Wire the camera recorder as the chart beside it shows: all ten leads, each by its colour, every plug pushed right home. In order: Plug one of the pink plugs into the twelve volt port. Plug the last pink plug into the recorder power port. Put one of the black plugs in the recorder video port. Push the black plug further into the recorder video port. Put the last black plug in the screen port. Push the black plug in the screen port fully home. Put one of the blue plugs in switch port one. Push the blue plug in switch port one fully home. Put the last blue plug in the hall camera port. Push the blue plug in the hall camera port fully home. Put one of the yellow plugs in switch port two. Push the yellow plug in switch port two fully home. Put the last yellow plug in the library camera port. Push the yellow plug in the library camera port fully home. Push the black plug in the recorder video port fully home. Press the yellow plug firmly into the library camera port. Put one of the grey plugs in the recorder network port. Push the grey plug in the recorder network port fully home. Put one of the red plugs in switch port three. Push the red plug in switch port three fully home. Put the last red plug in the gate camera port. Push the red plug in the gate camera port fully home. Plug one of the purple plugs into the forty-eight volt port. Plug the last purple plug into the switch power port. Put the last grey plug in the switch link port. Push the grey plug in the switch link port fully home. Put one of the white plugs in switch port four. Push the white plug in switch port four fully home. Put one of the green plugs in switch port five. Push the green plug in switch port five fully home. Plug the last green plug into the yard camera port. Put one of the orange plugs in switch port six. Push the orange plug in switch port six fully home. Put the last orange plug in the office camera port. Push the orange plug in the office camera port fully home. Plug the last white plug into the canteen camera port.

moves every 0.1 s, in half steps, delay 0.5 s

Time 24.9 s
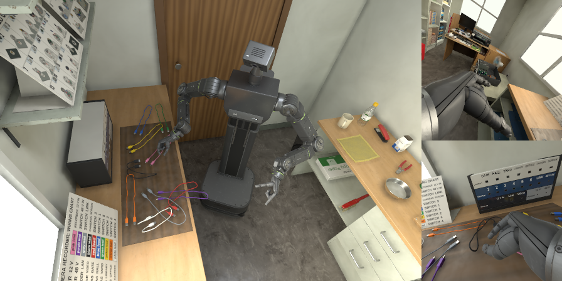C550 R446792470483565426403503524010t513524604i513555606m505536562r491534555l482533550e479755572 L585771395414537465459489590061t513511603i513412604m505463562r492466556l482468550e672764477

R493544510e511516491
R499528504501502501500
hold
hold
hold
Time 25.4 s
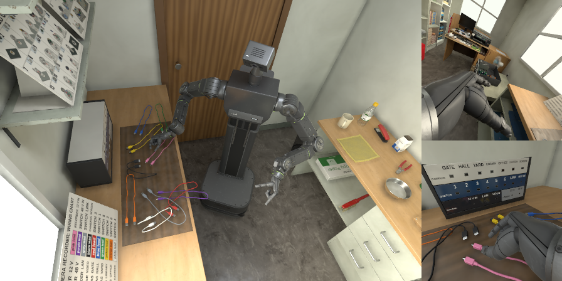C550 R433802483470571437410500544011t512523605i513556605m505537562r491534556l482533550e482756573 L585771395414537465459489590061t513511603i513412604m505463562r492466556l482468550e672764477

hold
hold
hold
R495502493t500498500i500502500
R489506485
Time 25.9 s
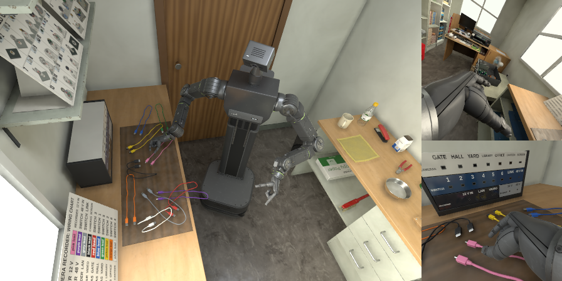C550 R432808484468572438411500546011t512523605i513556605m505537563r491534556l482533550e483759572 L585771395414537465459489590061t513511603i513412604m505463562r492466556l482468550e672764477

R479514470
R471520460e477518457
R468526458501500499500
R472530462
R480532471
R489530482
R495524490
R497518494
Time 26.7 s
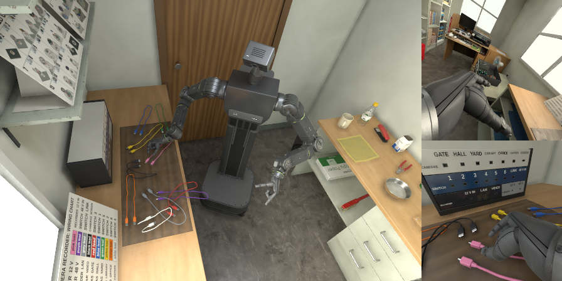C550 R428810479468572438411500546014t512521605i513558605m505537562r491534556l482533550e480762565 L585771395414537465459489590061t513511603i513412604m505463562r492466556l482468550e672764477

hold
hold
hold
Rt500504500i500497500
Rt500506500i500495500
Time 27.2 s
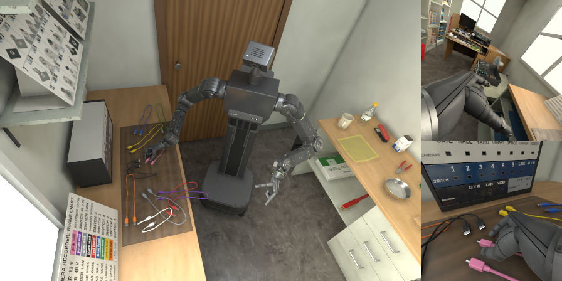C550 R425816474469572439411500546014t512521605i513558605m505537562r491534556l482533550e480765560 L585771395414537465459489590061t513511603i513412604m505463562r492466556l482468550e672764477

Rt500506500i500495500
Rt500506500i500495500
Rt499505500i500494500
Rt499505500i500494500
Rt499503500i500496500
Rt500506498i501494498m500500499
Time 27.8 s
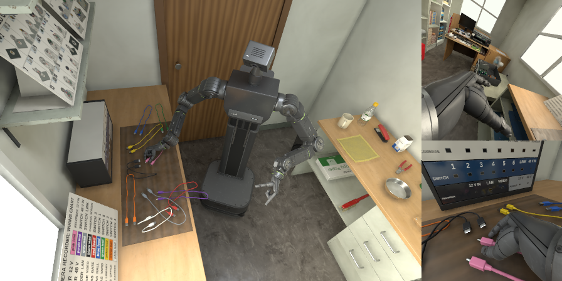C550 R425817474469572439411500546009t513525605i513555606m505537562r491534556l482533550e480766559 L585771395414537465459489590061t513511603i513412604m505463562r492466556l482468550e672764477

Rt501511496i502490496m500500497r500500497l500500498
Rt500508497i501493497l501500498
Rt500506498i501495498m500500497
Rm500500497r500500498l501500498
Rr500500498
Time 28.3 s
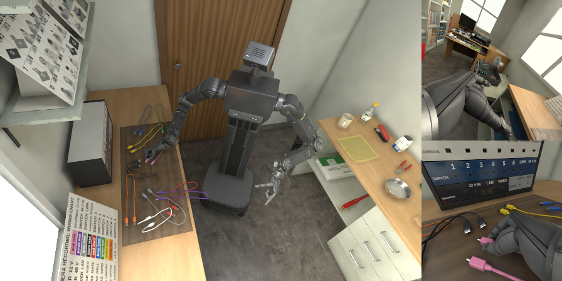C550 R425817474469572439411500546002t513528606i513550606m505537562r491534556l482533550e480765559 L585771395414537465459489590061t513511603i513412604m505463562r492466556l482468550e672764477

Rm500500498l500500498
hold
hold
R501494501t501508497i501492497m500500499r500501499l500501499
R501488501t501509497i501491497m500500498r500501498
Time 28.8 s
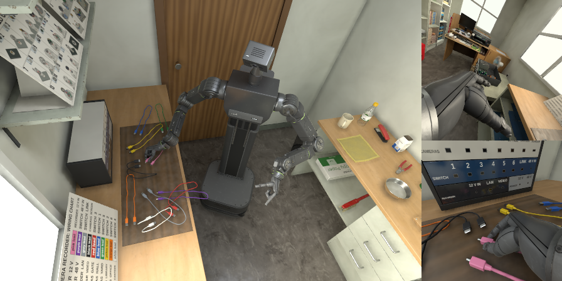C550 R425817474469572439411500546002t513529605i513550605m505537558r492534552l483533547e480766559 L585771395414537465459489590061t513511603i513412604m505463562r492466556l482468550e672764477

R501472501t501510497l500501498
R500454503m500500498r500501498e484480512
R497432506500502500500m500501498e478472518
R495416512500504500500r500501498l500501499e476466521
R485408529500512500500i502490497e482466526
R473410548500520500500t501512496i502488496m500500499e487466529
R459418573501532499500t501514495i502486495e497472530
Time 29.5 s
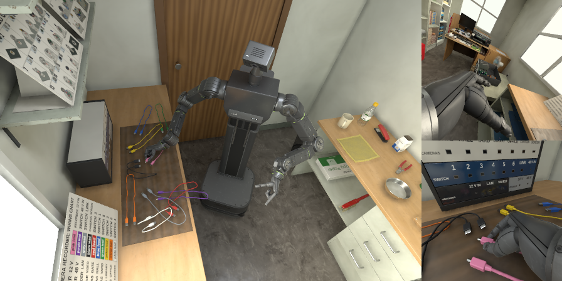C550 R425815474469573439411500546001t513530604i513550605m505537555r492535549l482534544e479764560 L585771395414537465459489590061t513511603i513412604m505463562r492466556l482468550e672764477

R447432589503540500500t501516494i502484494e503478530
R442448601504544498500t502518493i503483493e508486524
R437462602503546500500t502519492i503481492e544532505
R435476605503548500500e596598462
R434488610501550499500i502481491e620632417
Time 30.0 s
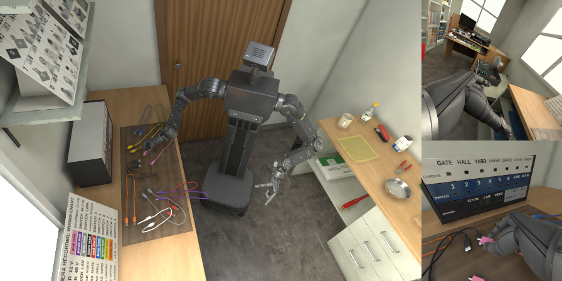C550 R422800478466573440413500550002t513530604i513550605m505538553r492536547l482535543e476759564 L585771395414537465459489590061t513511603i513412604m505463562r492466556l482468550e672764477

R435502614503552497500t505518493i496481491e606624391
R438512617504552496500t509517494e569590387
R437518612504552496500t511518493i502482492e531558396
R435522608503550497500e507540399
R431530589503542497500e488526397
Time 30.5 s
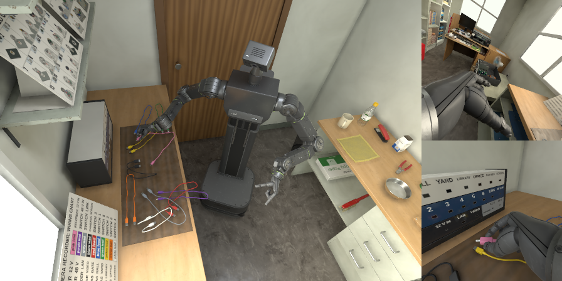C550 R409789499450574455433500574000t510532603i522547605m505538553r492536547l482535543e486767564 L585771395414537465459489590061t513511603i513412604m505463562r492466556l482468550e672764477

R428540567503534497500t500519492e475514397
R424552537501524499500e463504397
R421562510e453492409
R425564494
R433558485t498519493
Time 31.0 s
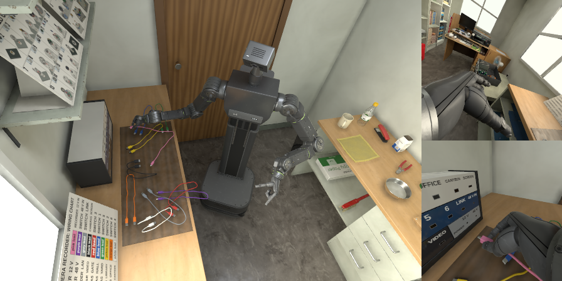C550 R395791521440576475462501592000t517530604i513549605m505538553r492536547l482535543e494779544 L585771395414537465459489590061t513511603i513412604m505463562r492466556l482468550e672764477

R450544487
R466530490
R481516494500500500500
hold
Rt498515494i502486494l500500499
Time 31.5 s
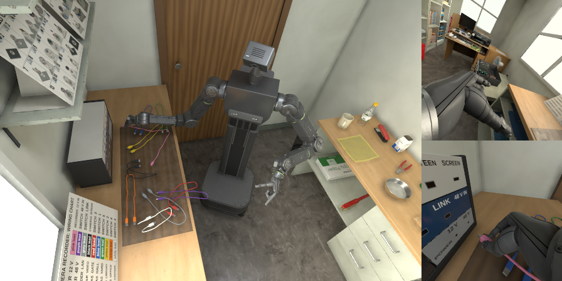C550 R379802527438577483474500597000t517530604i513549605m505538553r492536547l482535543e485778528 L585771395414537465459489590061t513511603i513412604m505463562r492466556l482468550e672764477

Rt497509497i501491497
hold
hold
R501498501t501509497
hold
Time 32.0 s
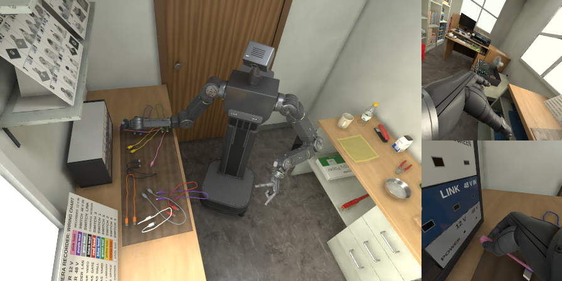C550 R373807525438577483474500597001t516530605i513549605m505538553r492536547l482535543e481776526 L585771395414537465459489590061t513511603i513412604m505463562r492466556l482468550e672764478

hold
R496498502
R487496502500502497500
R476496500503504494500
R466496499502504491500
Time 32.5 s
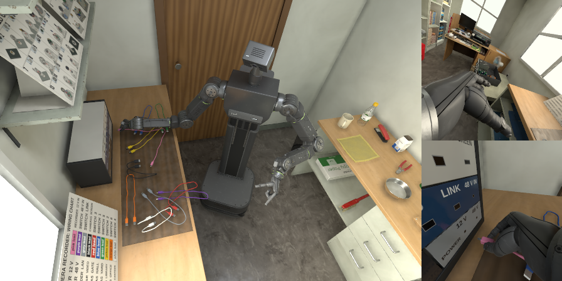C550 R373807525438577483474500597001t512530605i513550606m505538553r492536547l481535542e481776526 L585771395414537465459489590061t513511603i513412604m505463562r492466556l482468550e672764477

R464494498502504491500
R469494499t502510497
R479496500t502512496i502487496
R486498501t502510497i502489497
Rt501509497i502491497
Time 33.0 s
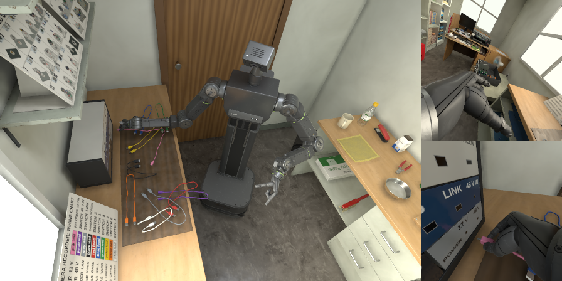C550 R371807525439577484475500597002t513530605i513550605m505538553r492536547l481535542e478774525 L585771395414537465459489590061t513511603i513412604m505463562r492466556l482468550e672764477

hold
hold
hold
hold
hold
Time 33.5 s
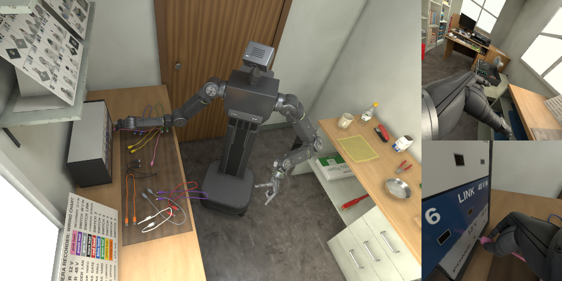C550 R365806525442580486477500597002t513530605i513549606m505538553r492536547l481535542e471769523 L585771395414537465459489590061t513511603i513412604m505463562r492466556l482468550e672764478

hold
R504496501
hold
hold
R503498500
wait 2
R500500500
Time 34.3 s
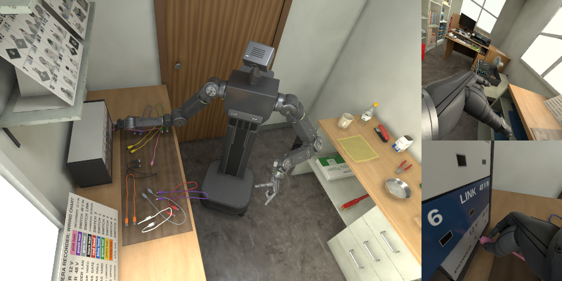C550 R365806525442580486477500597002t513530605i514549606m505538553r492536547l481535542e471769522 L585771395414537465459489590061t513511603i513412604m505463562r492466556l482468550e672764478

R497500500
R494498500
R494498500
R493498499
R493498499
R494498497
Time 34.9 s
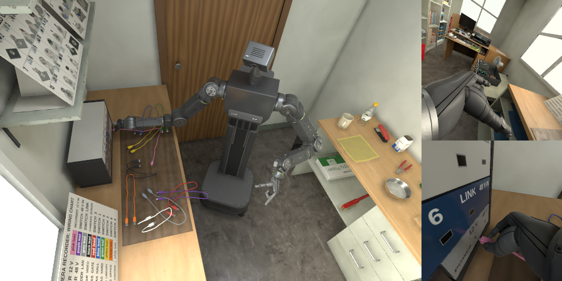C550 R365806524442580486477500597002t513530605i514549606m505538553r492536547l481535542e471769522 L585771395414537465459489590061t513511603i513412604m505463562r492466556l482468550e672764478

R494498497
Rt502510497i501489496
Rt503511496i502487495
Rt503513495i502485494
Rt503515495i502484494
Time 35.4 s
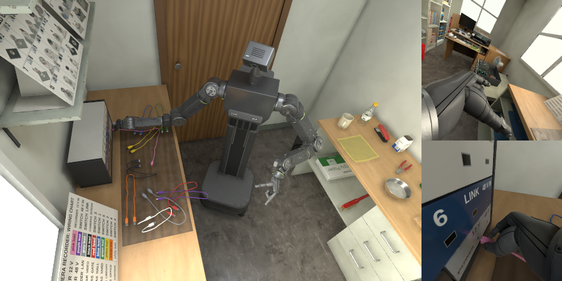C550 R363806524442580486477500597002t513530604i514550606m505538553r492536547l481535542e469767522 L585771395414537465459489590061t513511603i513412604m505463562r492466556l482468550e672764478

Rt503517494i503483493
Rt503519493i503481492
Ri504481492
Ri501480491
hold
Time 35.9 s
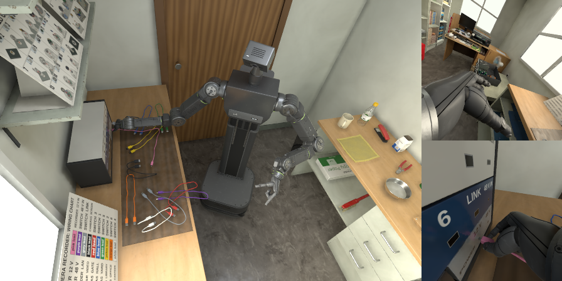C550 R363806524442580486477500597001t513530604i513549605m505538553r492536547l481535542e468767521 L585771395414537465459489590061t513511603i513412604m505463562r492466556l482468550e672764477

Rt504517494i503483493
Rt504518493i503482492
Ri504481492
hold
hold
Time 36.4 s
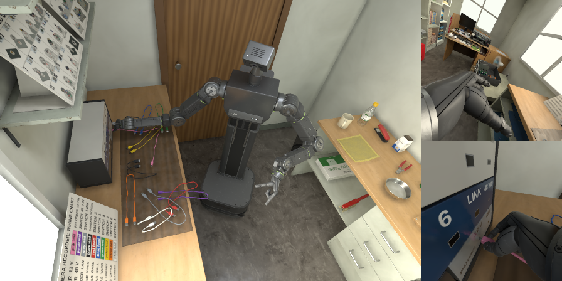C550 R363806524442580486477500597000t513530604i513549605m505538553r492536547l481535542e468767521 L585771395414537465459489590061t513511603i513412604m505463562r492466556l482468550e672764477

R497500500
R494500500
R493500499
hold
hold
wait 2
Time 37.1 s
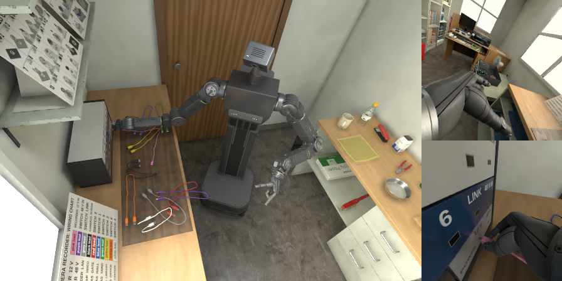C550 R363806524442580486477500597001t513530604i513549605m505538553r492536547l481535542e468767521 L585771395414537465459489590061t513511603i513412604m505463562r492466556l482468550e672764477

R493500502
R492500500t506524489i505476488
R490500499t506525488i505475487
R490502496
R487502496
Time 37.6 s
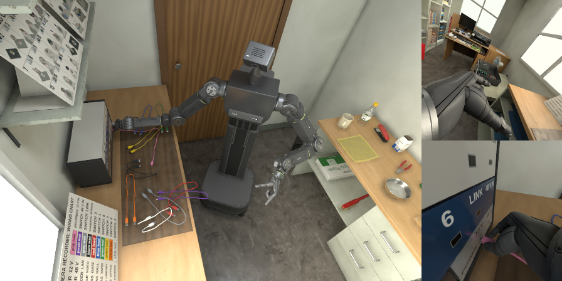C550 R362806523442580486477500597001t513530604i513549605m505538553r492536547l481535542e468766521 L585771395414537465459489590061t513511603i513412604m505463562r492466556l482468550e672764477

R487504496
R486504495
R486502495
R486502495
hold
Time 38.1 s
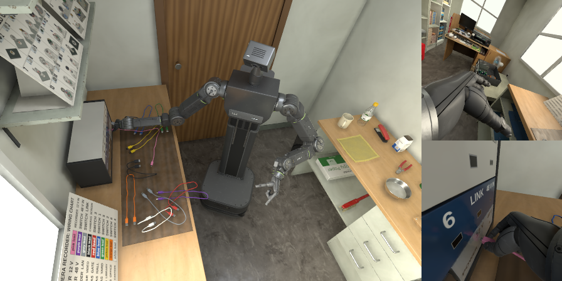C550 R362806523442580486477500597000t512531604i513549605m505538553r492536547l481535542e467765521 L586771395414537465459489590061t513511603i513412604m505463562r492466556l482468550e672764477

hold
hold
hold
R500500500t508523490
R506500503
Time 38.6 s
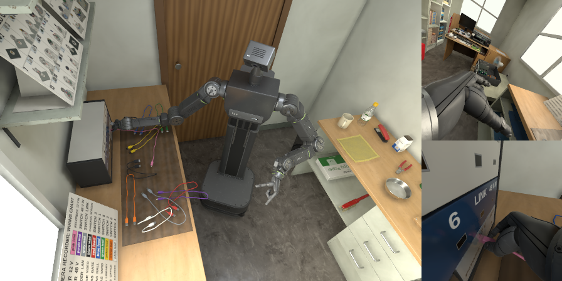C550 R361806523442580486477500597000t512532604i513550605m505538553r492536547l481535542e465764520 L586771395414537465459489590061t513511603i513412604m505463562r492466556l482468550e672764477

hold
R503498500t505518492i504480491
R501498499t501506498i501493498
Rt499500500i500501500
Rt500499500i500501500
Rt500498500i500501500
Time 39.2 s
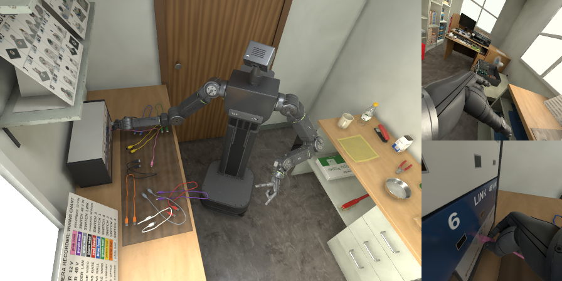C550 R361806523442580486477500597000t513532604i513550605m505538553r492536547l481535542e466765520 L585771395414537465459489590061t513511603i513412604m505463562r492466556l482468550e672764477

Rt500497500i500501500
Rt500493500i500504499m500500501r500499501l500500501
Ri500505499m500500502r500498503l500499503
Ri500503499m500499506r500499505l501497504
Ri499500500m500500505r500499504l500499503
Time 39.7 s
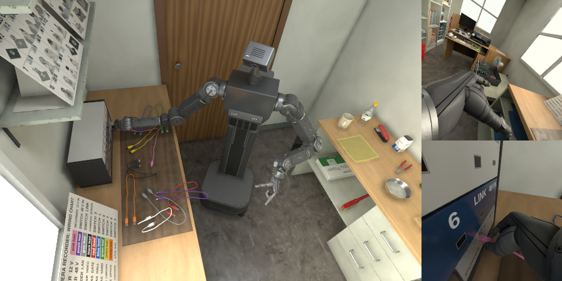C550 R361806523441580486477500597003t512530604i513553606m505538553r492536547l481535542e466765520 L585771395414537465459489590061t513511603i513412604m505463562r492466556l482468550e672764477

Ri500499500m500500505l500500502
R506494503m500500502r500500502l500500501
R510486504t500499500m500500502r500500502l501500501
R522474506m500500502l501500501
R532460510r500500502l500500501
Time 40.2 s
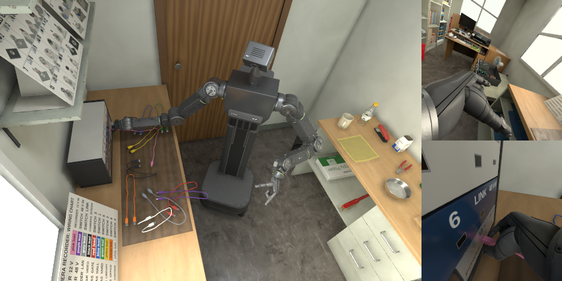C550 R361806523442580486477500597011t512523604i513558605m505537557r492534551l482533546e466765520 L585771395414537465459489590061t513511603i513412604m505463562r492466556l482468550e672764478

R547444513m500500502l500500501
R560434517l500500501
R567428518l500500501e554540503
R567430518l500500501e551534482
R556444515e542526471
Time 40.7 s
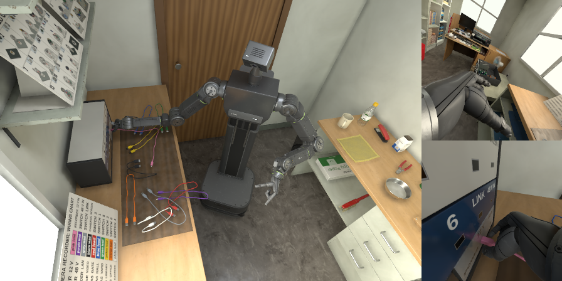C550 R363804523442580486477500597012t512523604i513557605m506537561r492534554l482533548e469768521 L585771395414537465459489590061t513511603i513412604m505463562r492466556l482468550e672764478

R543458512e531516471
R527476508l501500501e517508481
hold
hold
hold
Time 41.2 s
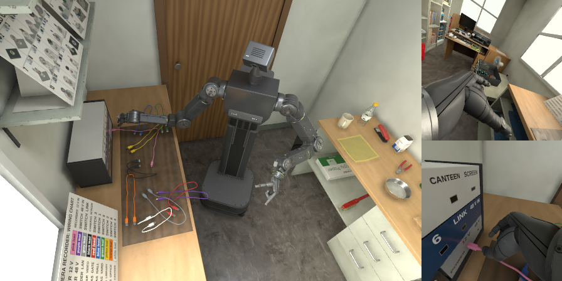C550 R374791526441580485476501597012t512522604i513557605m506537562r492534555l482533549e479775521 L585771395414537465459489590061t513511603i513412604m505463562r492466556l482468550e672764477

hold
hold
hold
R511498499500496500500
R524500497500490500500e525514496
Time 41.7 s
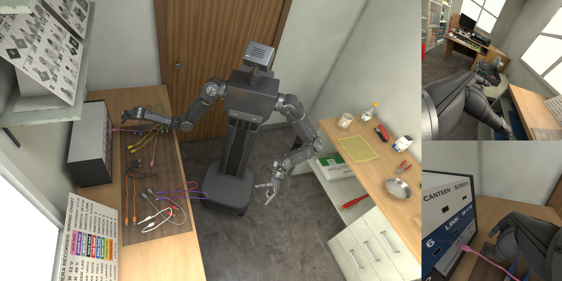C550 R379787527442580486477500597012t512522604i513557605m506537562r492534555l483533550e482776519 L585771395414537465459489590061t513511603i513412604m505463562r492466556l482468550e672764478

R546500493499478501500e551528503
R566502489499470504500e572536516
R584502487499462504500
R593504487499456504500
R600504485499452504500
R600506485497452503500
R595504484496454504500e601514567
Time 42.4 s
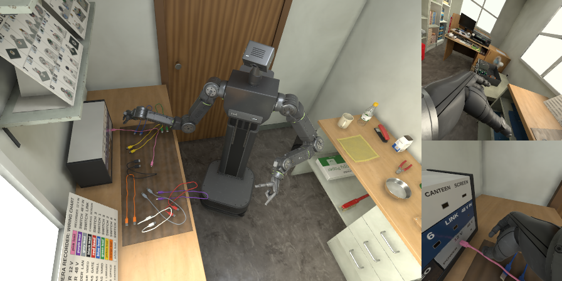C550 R383788526443580482470500595012t512522604i513557605m506537562r492534555l483533550e485778519 L585771395414537465459489590061t513511603i513412604m505463562r492466556l482468550e672764478

R588504485496458504500e590504567
R570502488497466503500e571498564
R553502492497474500500e551494557
R531502496497484500500e529494540
hold
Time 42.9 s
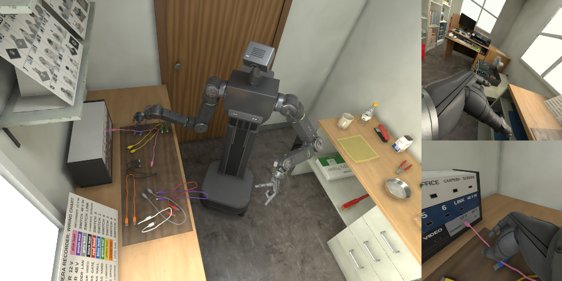C550 R403789522449578463441500581012t512522604i513557605m506537562r492534555l483533550e509786529 L585771395414537465459489590061t513511603i513412604m505463562r492466556l482468550e672764477

hold
hold
hold
hold
hold
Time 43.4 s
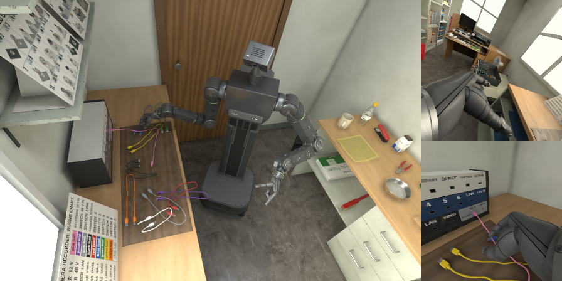C550 R414789520455576454428500570012t512522604i513557605m506537562r492534555l483533550e518785538 L585771395414537465459489590061t513511603i513412604m505463562r492466556l482468550e672764477

R499502501
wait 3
B501500500
B508504500
B520512500
B534520499
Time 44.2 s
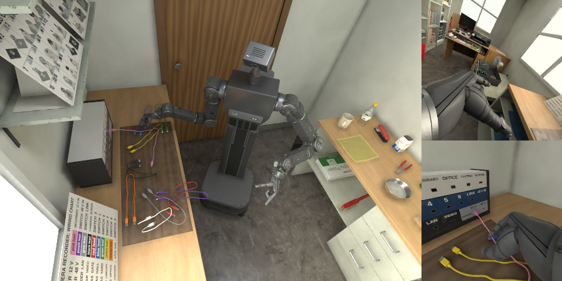C550 R414789520455576453428500569012t512522604i513557605m506537562r492534555l483533550e519785539 L585771395414537465459489590061t513511603i513412604m505463562r492466556l482468550e672764477

B544525498
B549527498
B548527499
B542524499
B531518499
B517509500
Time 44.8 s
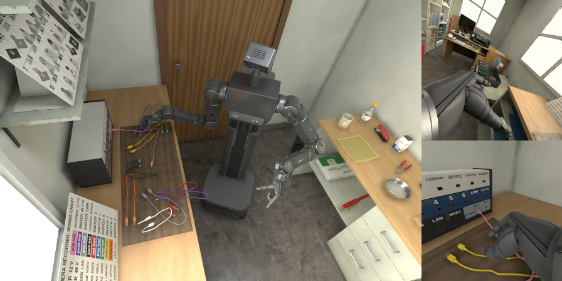C550 R415790513455576453428501569012t512522604i513557605m506537562r492534555l483533550e521785531 L587770388414537465459489590061t513511603i513412604m505463562r492466556l482468550e674764469

hold
hold
hold
hold
hold
